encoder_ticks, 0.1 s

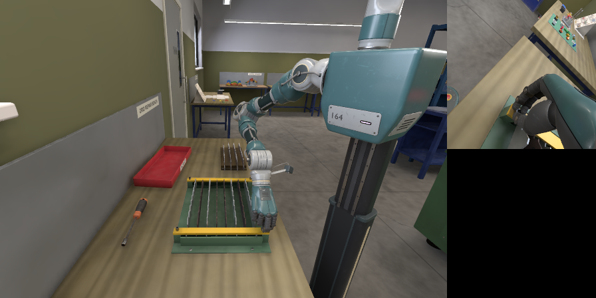R joints 10 60 -62 129 32 -42 1, 271 -83 58, 1 -3 -100, 42 91 -2, 0, tips 15 37 124, 24 53 125, 6 51 125, -10 41 58, -21 40 52. Torso joints 877. Base. Camera 669 304 553, -47 -80 -38, -86 50 2
2158,2732,1338,3515,2412,1575,2059,0,15,37,124,24,53,125,6,51,125,-10,41,58,-21,40,52,877,0,0,2048

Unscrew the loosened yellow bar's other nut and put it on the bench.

2337,2736,1209,3458,2716,1579,1698,0,15,51,119,22,48,123,6,47,123,-10,41,57,-21,41,52,877,0,0,2048
